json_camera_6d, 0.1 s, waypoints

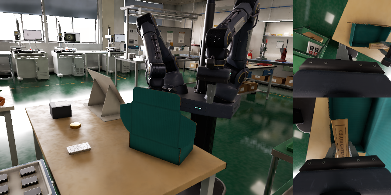R 36 95 986, -4 96 28, -40 24 -88, 39. L 239 9 781, -4 96 28, -84 -18 51, 0. Base. Camera 1290, 4 -96 -28
{"right": {"position": [0.036, 0.095, 0.986], "rotation": [0.914, 0.149, -0.377, -0.403, 0.239, -0.883], "gripper": 0.039}, "left": {"position": [0.239, 0.009, 0.781], "rotation": [-0.536, 0.212, -0.817, -0.843, -0.184, 0.505], "gripper": 0.000}, "base": [0.000, 0.000, 0.000]}

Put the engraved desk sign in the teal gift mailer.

{"right": {"position": [0.071, 0.199, 0.999], "rotation": [0.913, 0.146, -0.381, -0.406, 0.238, -0.882], "gripper": 0.030}, "left": {"position": [0.238, 0.009, 0.781], "rotation": [-0.536, 0.212, -0.817, -0.843, -0.185, 0.505], "gripper": 0.000}, "base": [0.000, 0.000, 0.000]}
